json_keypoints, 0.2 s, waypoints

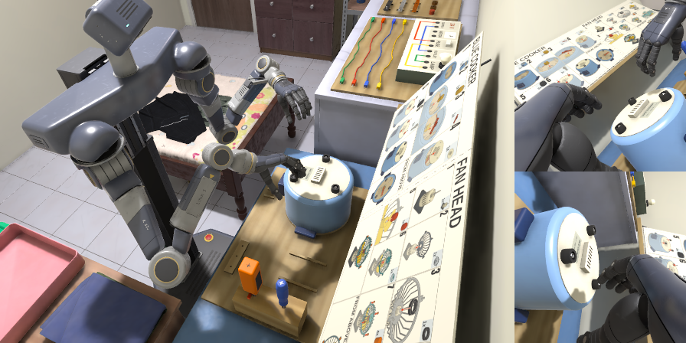R 470 28 236, 61 -7 -79, 29 95 14, 72, tips 15 4 126, 21 91 126, 4 92 125, -12 93 122, -28 95 107. L 388 299 259, 50 -41 -76, -59 48 -65, 85, tips 15 3 124, 21 -97 125, 4 -99 125, -12 -100 122, -27 -96 106. Base. Camera 758 -603 1003, -37 60 -71, 90 42 -10
{"right": {"points": [396.4, 36.3, 330.6, 456.2, -15.6, 229.3, 482.8, 71.7, 242.2], "thumb": [15.1, 4.0, 126.3], "index": [20.9, 90.9, 125.6], "middle": [4.0, 91.7, 125.2], "ring": [-12.3, 92.8, 121.8], "little": [-28.0, 94.6, 107.2]}, "left": {"points": [328.1, 348.8, 350.4, 356.9, 324.6, 224.9, 419.2, 274.0, 293.1], "thumb": [15.1, 2.7, 124.4], "index": [21.0, -96.5, 125.1], "middle": [4.2, -98.8, 125.3], "ring": [-12.2, -100.0, 121.8], "little": [-27.4, -96.3, 106.4]}, "base": [0.0, 0.0, 0.000]}

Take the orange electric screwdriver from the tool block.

{"right": {"points": [401.8, -11.2, 341.2, 448.8, -69.6, 236.2, 486.8, 16.3, 248.1], "thumb": [15.1, -1.0, 125.2], "index": [20.8, 89.3, 124.8], "middle": [4.0, 90.7, 125.2], "ring": [-12.4, 90.5, 121.8], "little": [-28.0, 91.5, 108.7]}, "left": {"points": [339.5, 310.5, 317.1, 370.8, 282.6, 193.1, 429.1, 231.7, 263.2], "thumb": [15.1, 3.3, 123.9], "index": [21.0, -96.6, 125.1], "middle": [4.2, -96.9, 125.3], "ring": [-12.2, -96.5, 121.8], "little": [-28.3, -98.6, 105.7]}, "base": [-0.1, -0.1, 0.000]}
